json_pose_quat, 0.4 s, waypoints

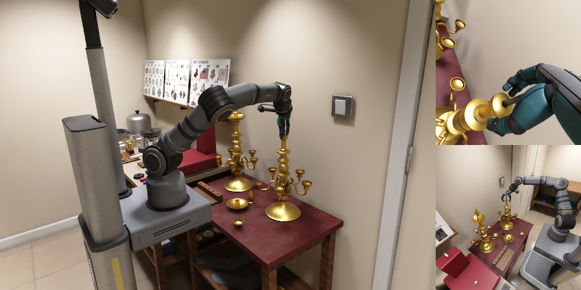R 574 -35 364, 0 0 -100, 86 51 0, 47, tips 13 10 104, 20 69 105, 5 69 105. Base. Camera -271 -860 704, 51 80 -31, 83 -55 -6
{"arm": {"position": [0.574, -0.035, 0.364], "rotation": [0.000, 0.497, 0.868, -0.002], "gripper": 0.047, "thumb": [0.013, 0.010, 0.104], "index": [0.020, 0.069, 0.105], "middle": [0.005, 0.069, 0.105]}, "base": [0.000, 0.000, 0.000]}

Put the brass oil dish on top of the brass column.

{"arm": {"position": [0.570, -0.031, 0.415], "rotation": [0.001, 0.500, 0.866, -0.002]}}
